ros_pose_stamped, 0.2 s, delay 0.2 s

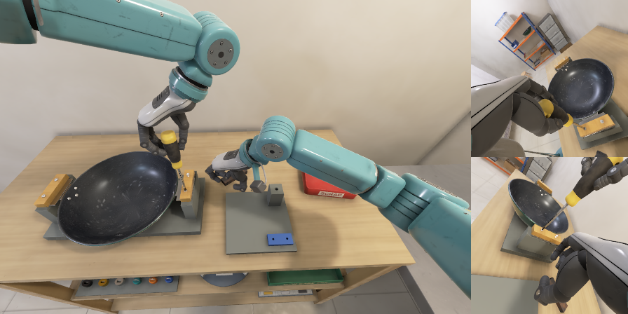R 459 2 142, 0 0 -100, 48 88 0, 23, tips 16 21 106, 17 73 108, 6 44 74. L 457 121 295, 0 0 -100, 22 -98 0, 23, tips 15 -26 124, 25 -64 125, 6 -63 125. Base. Head -3 46. Camera 145 -4 576, 70 -4 -72, -5 -100 0
right_pose: {position: {x: 0.4588, y: 0.0024, z: 0.1419}, orientation: {x: -0.249, y: -0.969, z: 0.001, w: 0.001}}
right_gripper: {position: 0.0229}
right_thumb: {thumb_x: 0.0163, thumb_y: 0.0206, thumb_z: 0.1063}
right_index: {index_x: 0.0168, index_y: 0.0733, index_z: 0.1081}
right_middle: {middle_x: 0.0065, middle_y: 0.0437, middle_z: 0.0741}
left_pose: {position: {x: 0.4573, y: 0.1208, z: 0.2948}, orientation: {x: -0.994, y: -0.110, z: 0.001, w: 0.002}}
left_gripper: {position: 0.0226}
left_thumb: {thumb_x: 0.0154, thumb_y: -0.0257, thumb_z: 0.1245}
left_index: {index_x: 0.0248, index_y: -0.0637, index_z: 0.1254}
left_middle: {middle_x: 0.0061, middle_y: -0.0629, middle_z: 0.1254}
base: {forward: 0.0000, left: 0.0000, turn_left: 0.000}
head: {pan: -0.051, tilt: 0.798}

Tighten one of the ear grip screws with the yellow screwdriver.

right_pose: {position: {x: 0.4588, y: 0.0025, z: 0.1423}, orientation: {x: -0.249, y: -0.969, z: 0.001, w: 0.001}}
right_thumb: {thumb_x: 0.0162, thumb_y: 0.0205, thumb_z: 0.1063}
right_index: {index_x: 0.0171, index_y: 0.0737, index_z: 0.1081}
right_middle: {middle_x: 0.0065, middle_y: 0.0437, middle_z: 0.0743}
left_pose: {position: {x: 0.4592, y: 0.1209, z: 0.2903}, orientation: {x: -0.963, y: 0.268, z: 0.004, w: 0.002}}
left_gripper: {position: 0.0077}
left_thumb: {thumb_x: 0.0194, thumb_y: -0.0501, thumb_z: 0.1169}
left_index: {index_x: 0.0223, index_y: -0.0509, index_z: 0.1214}
left_middle: {middle_x: 0.0055, middle_y: -0.0545, middle_z: 0.1220}
base: {forward: 0.0000, left: 0.0001, turn_left: 0.000}
